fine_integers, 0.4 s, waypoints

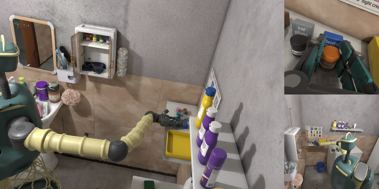R 1062 -440 1038, 86 -45 -26, -46 -89 0, 31. Base. Camera 15 -1268 2110, 52 65 -55, 82 -57 11
106207,-43973,103815,22167,-5478,17048,3148,0,0,0

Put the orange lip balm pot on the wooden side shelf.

106192,-43908,103199,22176,-5476,17033,4667,15,2,3
